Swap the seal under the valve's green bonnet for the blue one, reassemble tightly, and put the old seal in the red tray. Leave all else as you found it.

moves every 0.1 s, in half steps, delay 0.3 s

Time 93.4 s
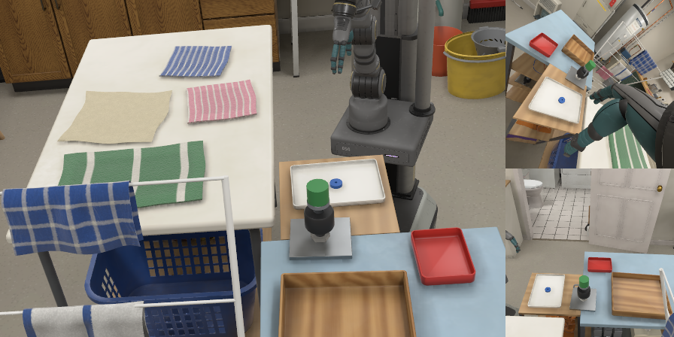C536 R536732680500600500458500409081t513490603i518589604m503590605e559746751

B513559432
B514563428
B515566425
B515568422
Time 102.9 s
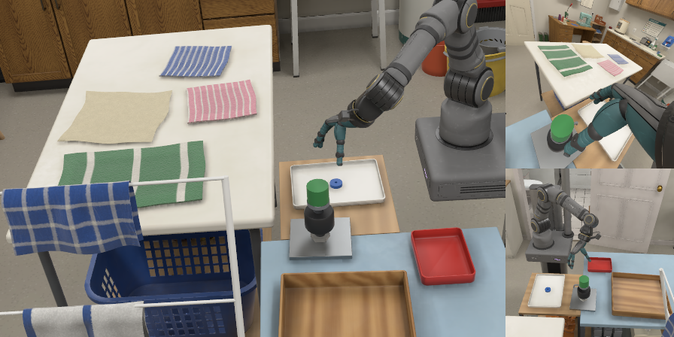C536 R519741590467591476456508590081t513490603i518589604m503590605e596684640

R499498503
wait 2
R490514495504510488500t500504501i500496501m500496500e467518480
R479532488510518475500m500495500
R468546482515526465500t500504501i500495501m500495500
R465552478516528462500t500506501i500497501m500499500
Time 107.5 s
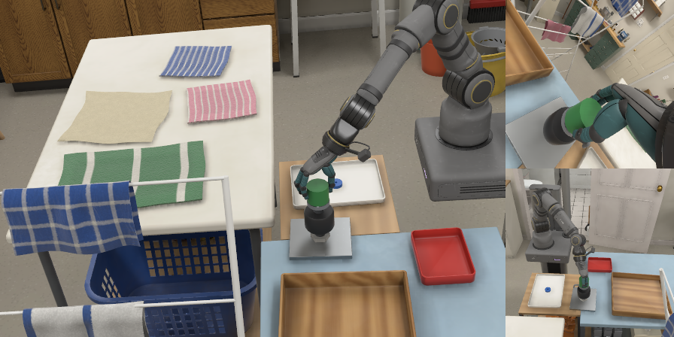C536 R511765585501600501408501462043t511510604i518566606m503565606e586686648

R503496501497368497500t506543483i498468489m500480493
R501494504495366498500t507537488i498473492m500483495
R499494504497364497500t507530492i499478494m500486496
R499496504497364497500t505523496i501483497m501489497
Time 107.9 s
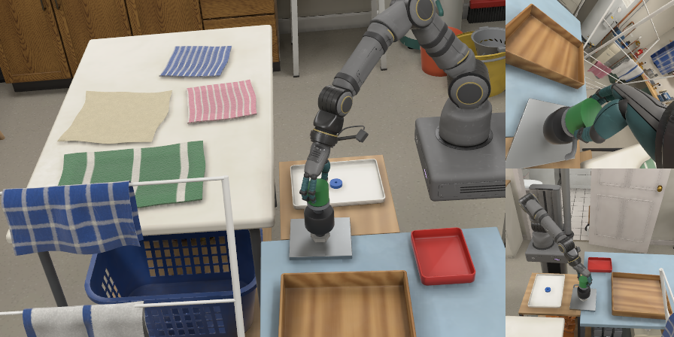C536 R511765585499600502448502414042t509511604i519566605m504565606e576690660

R501496504499366498500t503518498i500486498m501491498
R502496506497372499500t501516498i500487498
R502496506500384500500t500513499i500490499m501494499
R502498506499420498500t500505500i500497500m500498500
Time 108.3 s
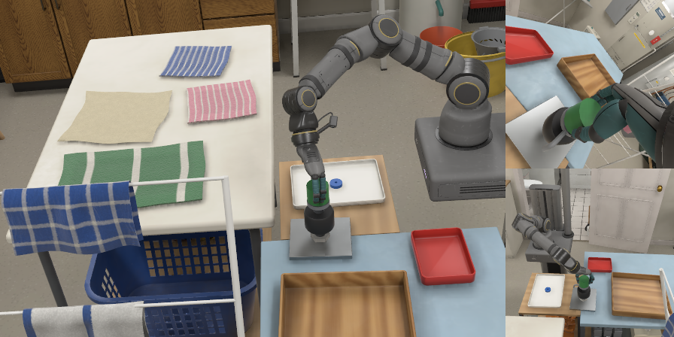C536 R511764585500600500533500406044t514509605i518566606m503564605e556714664

R502498506500456500500t499500500i500501500m500501500
Rt500499500
R500498506t500499500i500502500m500502500
Rt500498500i500502500m500502500
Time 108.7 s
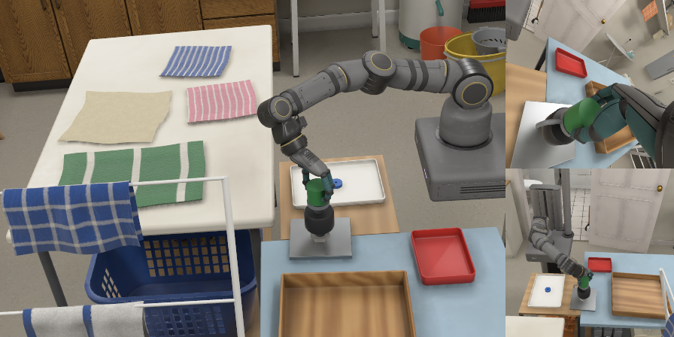C536 R512764585500600499576499435046t514508605i518567606m503565606e553725646

Rt500494499i500505499m500505499
Rt500493499i500509499m500510499
Rt500496500i500507500m501508499
Rt499500500i500502500m501503500
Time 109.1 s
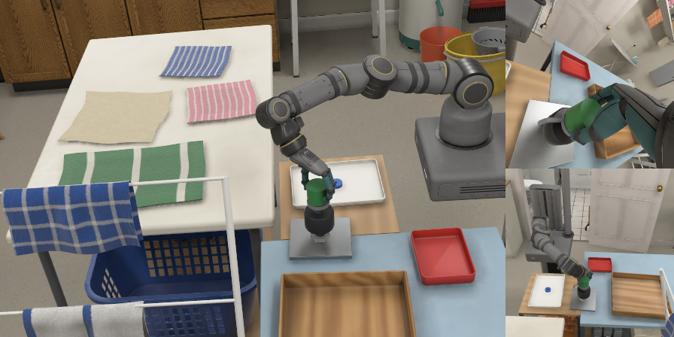C536 R512764585500600500577500436052t513505605i518571606m502569606e553725645

Ri500498500
hold
R501498502t500501500
hold
hold
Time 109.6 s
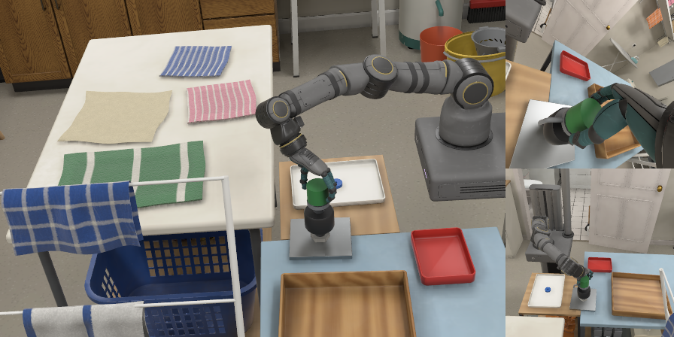C536 R512764585500600500577500436060t513503604i518575605m503575605e553725645

hold
hold
hold
R503498501
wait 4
R498498501500538500500
R498498501500576500500e503452605
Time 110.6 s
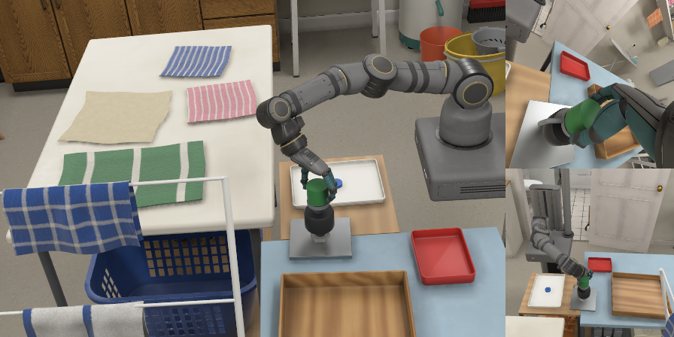C536 R512764585500600500577500436060t513503604i518575605m503575605e553725646

R501498504500610500500
R503498503499624498500
R505500502497632499500
R503502501497634499500
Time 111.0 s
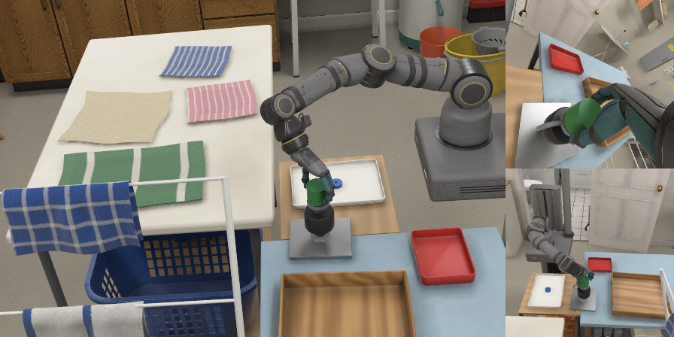C536 R511764585499600501552501415060t513503604i518575605m503575605e553719658

R501502504497636499500
R501504502500634500500
R499502503500632500500
R499498503499630503500
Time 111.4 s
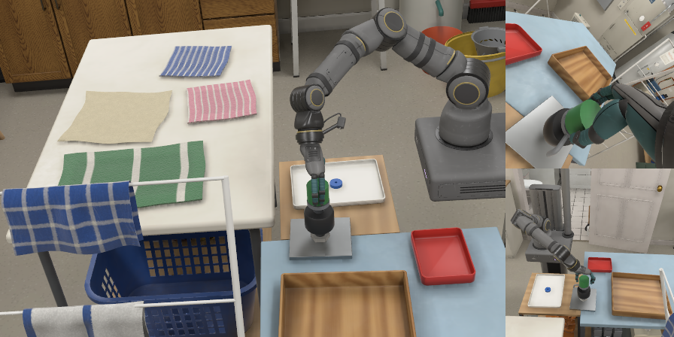C536 R512764585500600501479501402060t513503604i518575605m503575605e565701668

R497492503497630503500
R496486501497630503500
R496488501497632503500
R494490502499634504500e504520427
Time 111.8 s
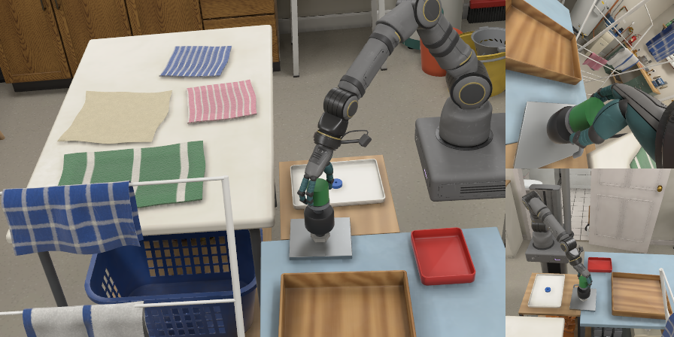C536 R512766585502600502418503443060t513503604i518575605m503575605e583687652

R496496501501634504500
R496496501503636503500
R498498501505636502500
R501500502504636501500
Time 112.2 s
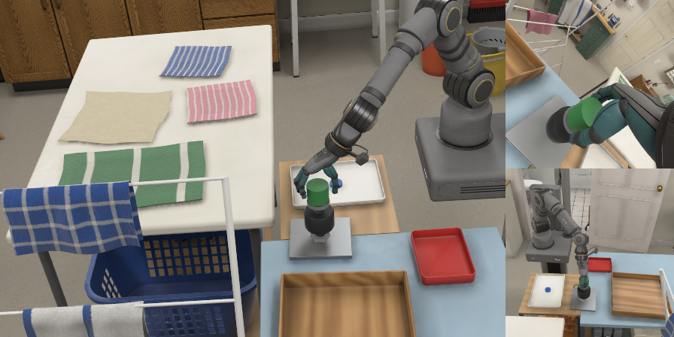C536 R512764585502600498401502515060t513503604i518575605m503575605e586688639

R503502501504630501500
R503502503502622499500
R503500503502608499500
R503500503500574500500
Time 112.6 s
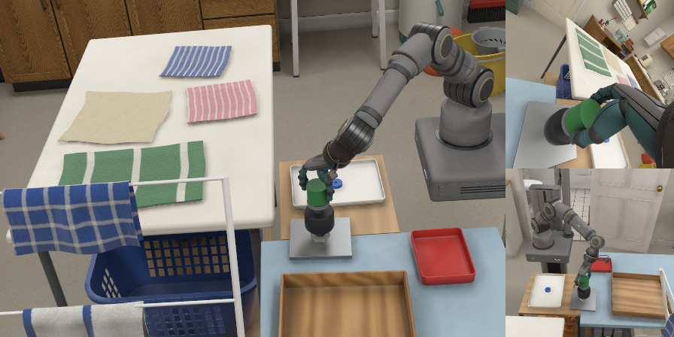C536 R511764585500600499433501574060t513503604i518575605m503575605e581697629

hold
hold
Rt500504500i500496500m500497500
Rt500509500i500491500m500492500
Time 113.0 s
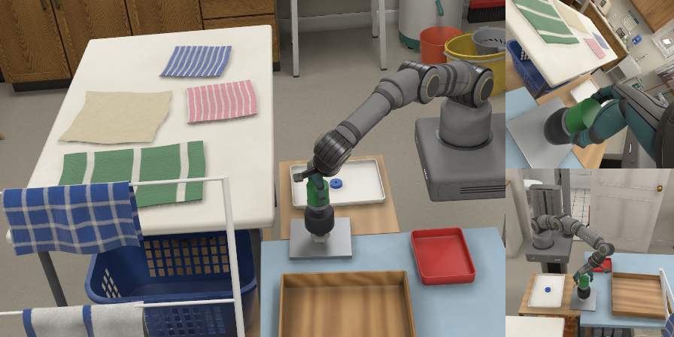C536 R512765585500600500485500599060t513503604i518575605m503575605e572717617

Rt500506500i500494500m500489500
Rt500505500i500495500m500495500
Rt500501500i500499500m500500499
Rt501520498i500487499m500495499
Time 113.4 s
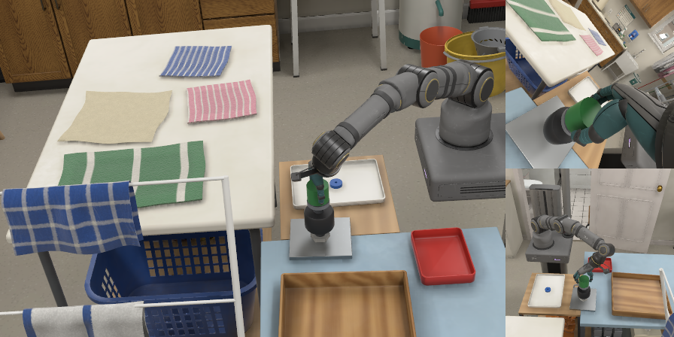C536 R512764585500600500486500599048t513508604i518570605m503568605e572717617

Rt503539489i499475495m500487497
Rt506549479i499466489m500482495
R499498503500496500500
R499498503500466500500i499466489m501481495
R499498503500430500500t505542483i499470491m501483495
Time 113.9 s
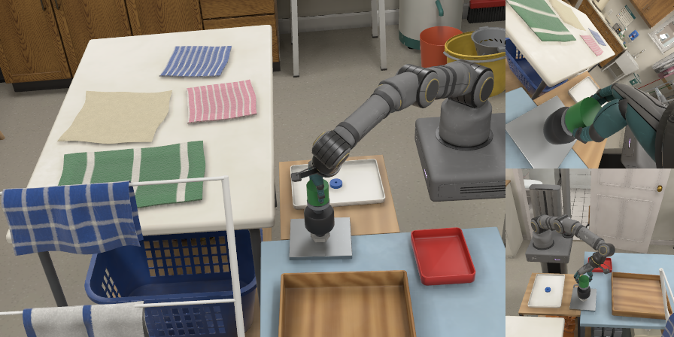C536 R512764585500600500486500599043t512512604i518568605m503567605e572717617

R497498503500398500500t504536488i498475494m501486497
R497498503500378500500t505528493i497480496m501489498e551388573
R499498503500370500500t504521496i498485498m501492499
R499498503500366500500t504514498i499490499m501494499
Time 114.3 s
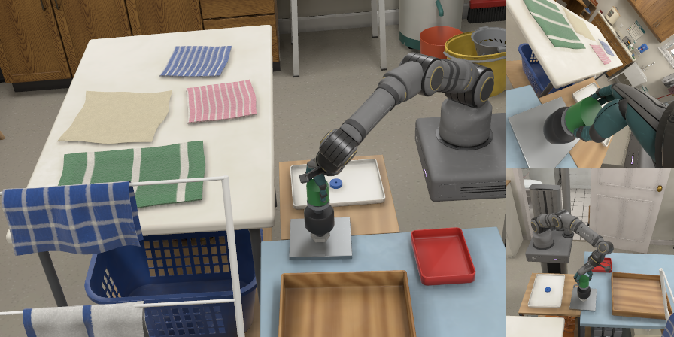C536 R512764585500600500457500590043t511512604i519568605m503567605e577706622

R500498500500364500500t503511499i499492499m501496499
R500498500500364500500t502510499i499493499m501497499
R502498499498366501500t501516498i500490499m501495499
R502500499498370501500t502526495i500483497m501492498
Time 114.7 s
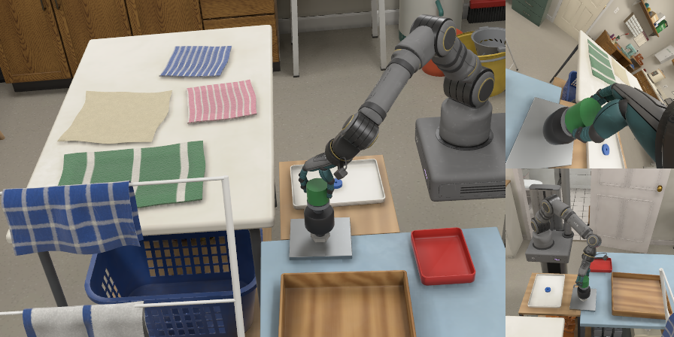C536 R512764586501600500407501536045t513510605i518568605m503566605e585691635

R501500497498374501500t503539487i500473493m501486496
R501500497498378501500t504544482i499468490m501483495
R501500497498378501500t505542484i499469491e419534601
R501500497498374501500t505540486i499471493m501484496
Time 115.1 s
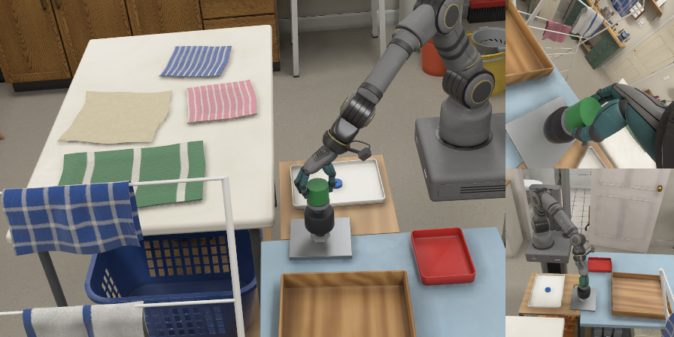C536 R512764586501600501408501462044t513512604i518568605m503567605e587686648

R499496498496368499500t505536489i499474494m501486497
R499496498495364498500t505529493i499479496m501489498
R500496500495364498500t505521496i499485498m501492499
R502496499497364497500t504516498i499489499m500494499
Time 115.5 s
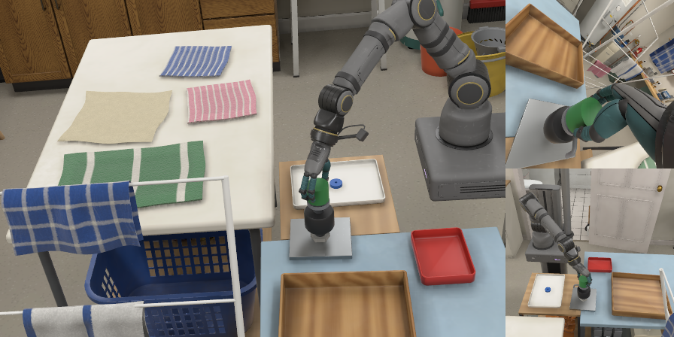C536 R512764585499600502455502411043t511512605i518568605m503567605e572693664

R502498499499366498500t502513498i499492499m500496499
R504498501499372498500t501512498m500497499
R503498501499382498500i500493499
R505498502499414496500t499505500i500497500m500499500
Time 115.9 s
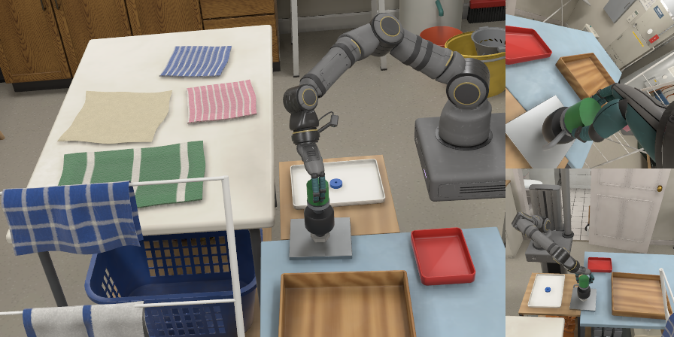C536 R511764585499600500531501405045t514510605i517568605m503566605e556713664

R505500502501450497500t499499500i500499500m500500501
Rt499499500i500501500m500501500
Rt499499500i500502500m500502500
Rt499498500i500503500m500503499
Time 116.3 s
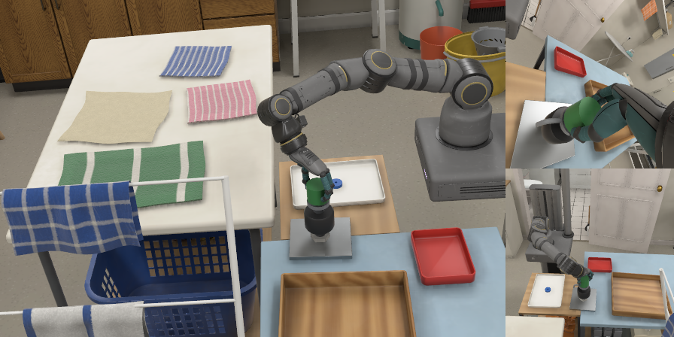C536 R511764585499600499576500435047t515508605i517569605m503567606e553725646

Rt499496500i500504500m500505500
Rt499494500i500506500m500507500
Rt499496500i500503500
Rt499499500m501503500
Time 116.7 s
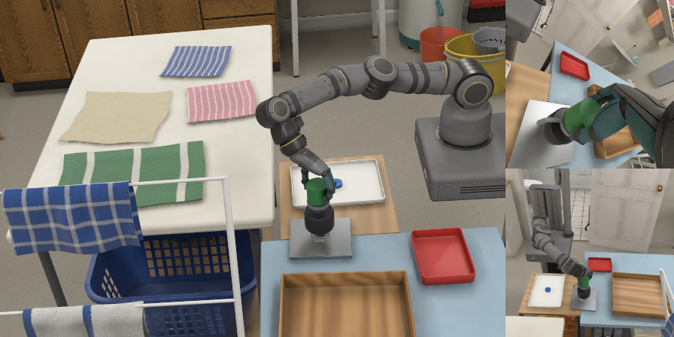C536 R512764585500600500577500437053t514506605i517572605m503570605e553725644

hold
Rt499501500
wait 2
R499498503500536500500
R499498503500572500500
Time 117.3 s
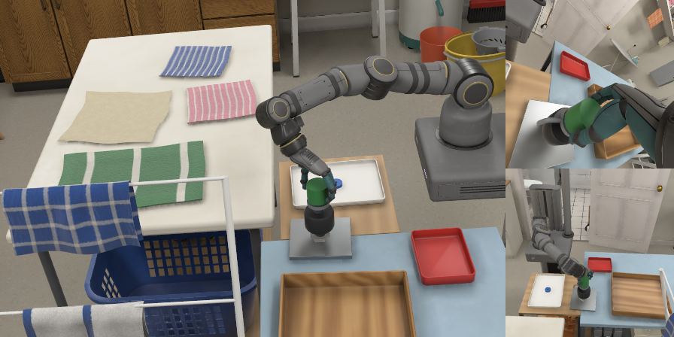C536 R512764585500600500577500437060t513503605i517575605m504575606e553726644

R499496504500606500500
R501496504497622499500
R501498504497630499500e559400594
R501500504497634499500
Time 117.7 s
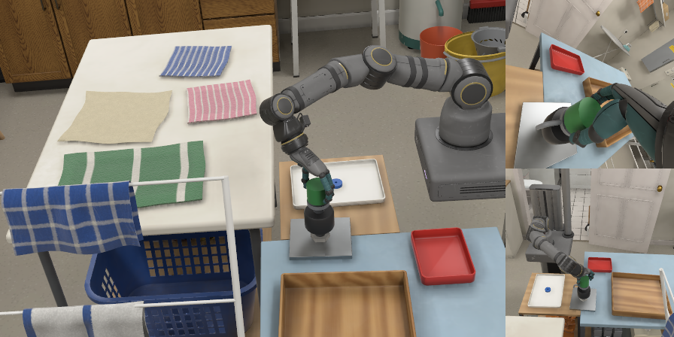C536 R511764585499600501554501416059t513503605i517575605m504575606e554718657

R501502504497636499500
R501504504498636501500
R499504504498634501500
R499498504498630501500
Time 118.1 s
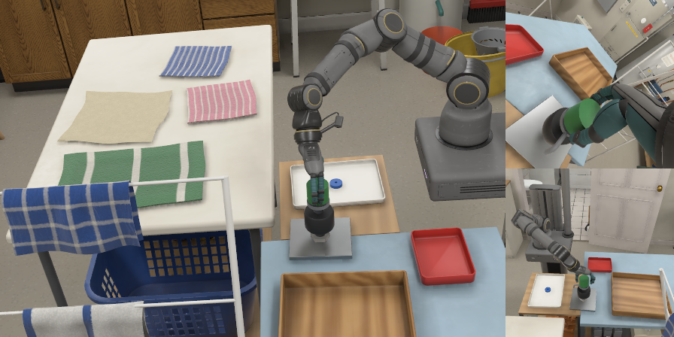C536 R512764585500600501482501402059t513503605i517575605m504575606e565701667

R499490503498626501500
R498486501497626503500
R496488501499628504500
R494490502499632504500
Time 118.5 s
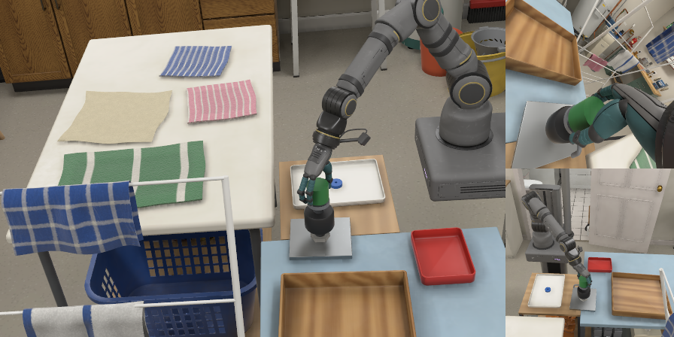C536 R512765586502600501419503441059t513503605i517575605m504575606e583687652

R494494502501636504500
R496496501503636503500e468550420
R500498500505636502500
R503500501504636501500
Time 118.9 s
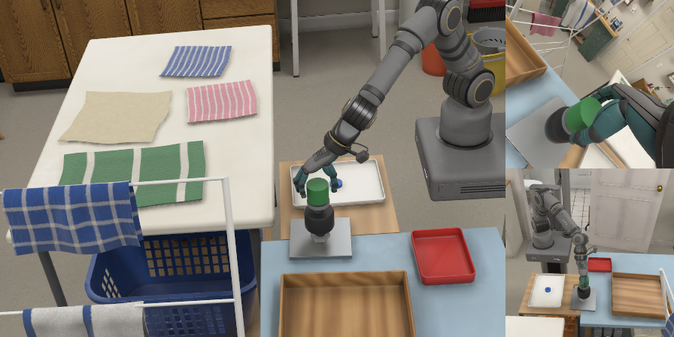C536 R512764586502600498401502511059t513503605i517575605m504575606e587688639

R503500501503632501500
R504502501502622499500
R503500501502612499500
R503500503502582499500
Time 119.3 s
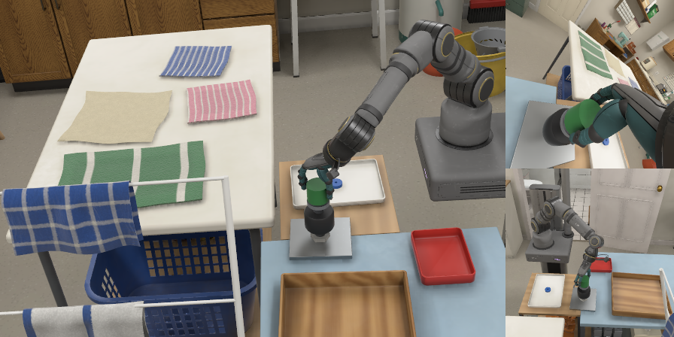C536 R511764586500600499438501578059t513503605i517575605m504575606e580700626

R503500503500548500500
hold
Rm500499500
Rt500506500i500494500m500493500
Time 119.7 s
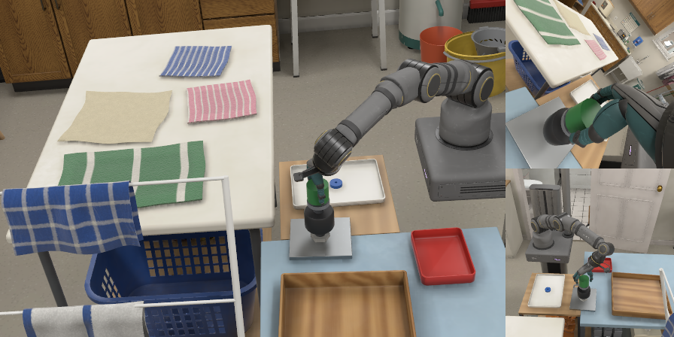C536 R512764585500600500485500599059t513503605i517575605m504575606e572717617

Rt500511500i500489500m500489500
Rm500495500
Rt500501500i500499500m500497500
Rt501521497i500487498m500493498
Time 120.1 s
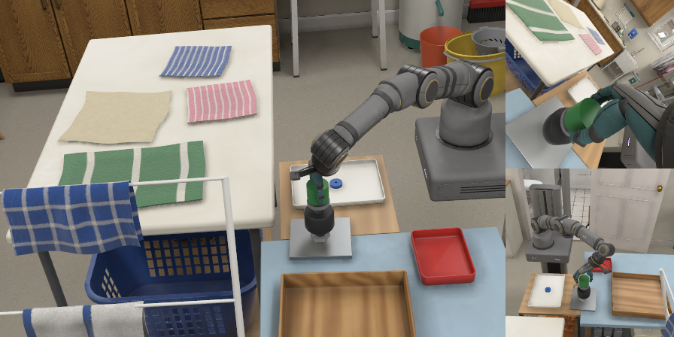C536 R512764586500600500488500599049t513508605i517569606m504569606e572717617

Rt503540488i499474494m500487496
Rt505549479i499467489m500483494
R501498502500498500500t505548480
R501498502500474500500t504548479i500466488m501481494
R501498502500440500500t503543483i501470491m501483495
R501496502500406500500t501536489i501474494m501486497
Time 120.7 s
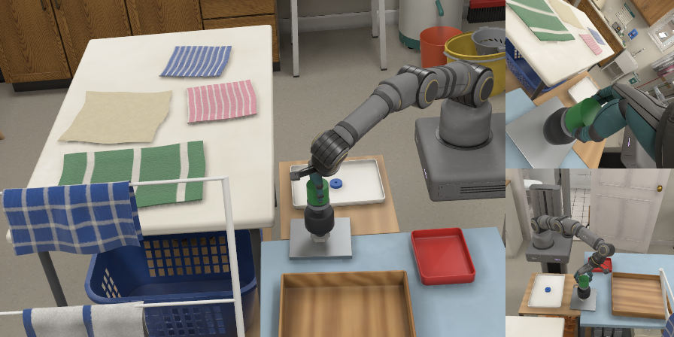C536 R512764585500600499487501599043t514511605i516568605m503566605e572717617

R501498502500384500500t500528493i501479496m501488498
R499498503500372500500t499520496i500485497m501491498
R501498502501368502500t499512498i500490499m501493499
R501498502500366500500t499510499i500493499m501495499
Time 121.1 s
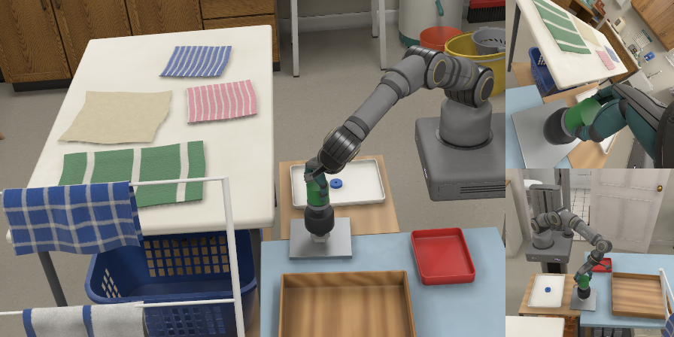C536 R512764585500600499446501584044t513511605i517568605m502567606e579703623

R503498501500366500500
R503498501500366500500t500517498i500489499m501494499
R503498501498370501500t501528495i499482497m501490498
R503498501498374501500t503540487i499473493m501484496e485486577
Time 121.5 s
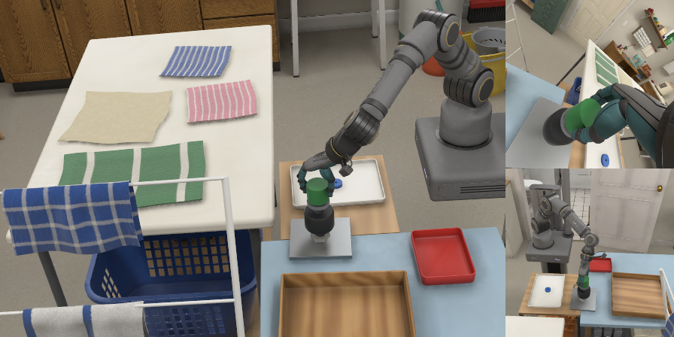C536 R511764586501600500403501523046t512509604i518567605m503566606e587689637

R501500502498376501500t503543485i499469491m501482495
R501500502498378501500t503540486i499470492
R501500502497376499500t503537488i499472493m501483495
R501498502497370499500t503533490i498476494m500485496
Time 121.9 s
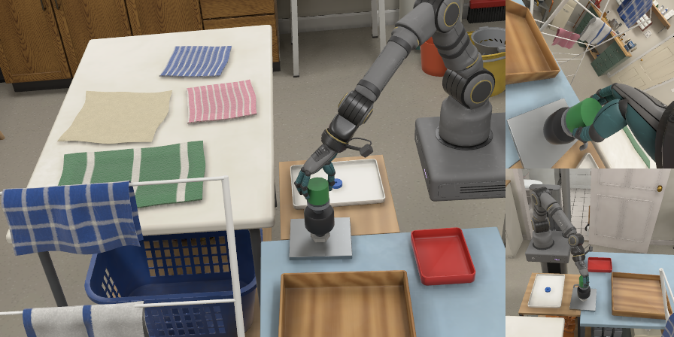C536 R512764585500600501413501451044t512512605i518568605m503567606e586686649

R499496503497366497500t503526494i498481496m500488497
R499496503497364497500t504519497i498486498m500491498
R499496503496366495500t504515498i499490498m501493498
R499496503497366497500t502513499i500491499m501494499
